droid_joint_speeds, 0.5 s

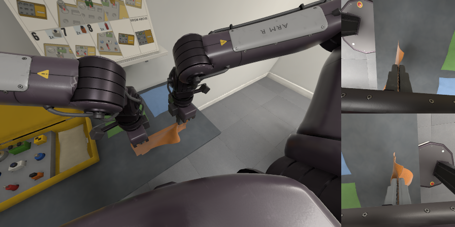R joints 132 36 -116 126 -71 26 73, 373 -122 204, 0 -1 -100, -97 -25 0, 2. L joints 129 22 -107 127 -67 27 119, 330 45 203, 1 -1 -100, 97 25 0, 2. Torso joints 654. Base. Head -15 52. Camera 123 -14 599, 60 -16 -79, -26 -97 0

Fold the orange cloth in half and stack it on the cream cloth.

[0.01, -0.01, 0.02, 0.02, 0.00, 0.00, 0.03, 0.97, 0.01, 0.02, 0.01, 0.03, 0.00, 0.00, 0.01, 0.98, 0.000, -0.001, 0.002, 0.000, 0.00, 0.00]
